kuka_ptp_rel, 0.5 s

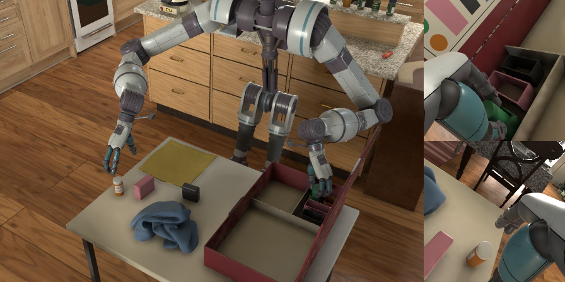R joints 59 50 -57 100 -141 66 -134, 749 -269 149, 0 0 -100, 100 0 0, 119, tips 21 -14 152, 30 130 154, 6 130 155. L joints -8 41 3 132 5 -98 75, 417 450 80, -1 -1 -100, -54 -84 1, 24, tips 22 -35 153, 30 -80 154, 5 -80 154. Torso joints 552. Base. Camera 1819 787 1360, -69 -41 -60, -52 86 1

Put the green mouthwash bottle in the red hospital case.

L: PTP_REL {A1 -0.15, A2 -0.20, A3 -0.24, A4 -0.27, A5 -0.36, A6 0.40, A7 0.09}
L: GRIP(10.1)
L: SET_thumb({thumb_x -0.6, thumb_y 12.1, thumb_z 3.1})
L: SET_index({index_x 0.4, index_y -6.6, index_z 2.3})
L: SET_middle({middle_x -0.6, middle_y -3.4, middle_z 1.6})
